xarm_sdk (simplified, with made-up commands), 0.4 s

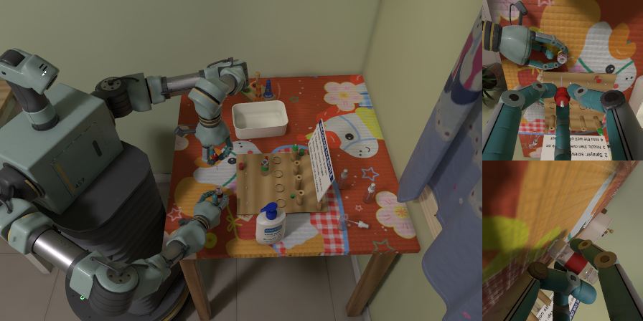R 385 210 23, -16 89 -43, -10 42 90, 30, tips 0 29 103, 20 8 153, -18 6 151. L 385 224 226, 0 0 -100, -88 47 0, 15, tips 0 15 146, 14 -8 146, -13 -7 146. Base. Camera 828 -375 1102, -32 55 -77, 88 48 -3
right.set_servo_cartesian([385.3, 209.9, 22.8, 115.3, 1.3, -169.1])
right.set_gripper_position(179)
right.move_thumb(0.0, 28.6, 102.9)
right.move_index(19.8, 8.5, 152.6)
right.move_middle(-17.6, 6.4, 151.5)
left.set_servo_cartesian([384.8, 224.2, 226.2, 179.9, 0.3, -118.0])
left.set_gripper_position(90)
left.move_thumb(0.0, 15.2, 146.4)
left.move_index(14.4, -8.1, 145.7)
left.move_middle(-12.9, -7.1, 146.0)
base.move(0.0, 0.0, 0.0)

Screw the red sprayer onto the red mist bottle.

right.set_servo_cartesian([385.3, 210.2, 20.2, 115.7, 1.1, -169.2])
right.set_gripper_position(87)
right.move_thumb(0.0, 28.3, 102.3)
right.move_index(1.2, 2.0, 145.4)
right.move_middle(-0.3, 2.2, 145.0)
left.set_servo_cartesian([382.5, 222.7, 151.9, 179.9, 0.3, -115.5])
left.set_gripper_position(3)
left.move_thumb(0.0, 6.9, 142.2)
left.move_index(4.4, -1.6, 140.1)
left.move_middle(-3.2, -1.9, 140.9)
